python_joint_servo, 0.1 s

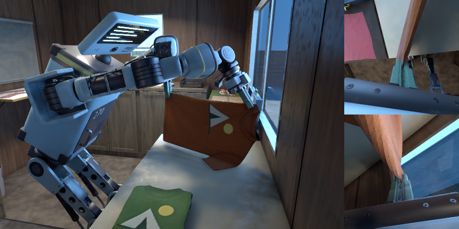R joints 136 4 -97 45 -103 78 -110, 758 -104 1046, 53 -15 -83, 44 89 12, 4. L joints 152 22 -96 109 -64 92 58, 412 66 1043, 6 11 -99, -44 -89 -12, 4. Torso joints 360. Base. Camera 605 -1037 1256, -15 95 -27, 99 16 -1
right.servo_j([2.368, 0.076, -1.691, 0.777, -1.799, 1.358, -1.923])
right.gripper.move(0.004)
left.servo_j([2.656, 0.378, -1.682, 1.909, -1.120, 1.604, 1.020])
left.gripper.move(0.004)
torso.move(0.360)
base.move(0.000, 0.000, 0.000)

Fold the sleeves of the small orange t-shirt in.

right.servo_j([2.396, 0.105, -1.688, 0.793, -1.801, 1.391, -1.831])
right.gripper.move(0.003)
left.servo_j([2.668, 0.399, -1.673, 1.864, -1.148, 1.677, 0.857])
left.gripper.move(0.000)
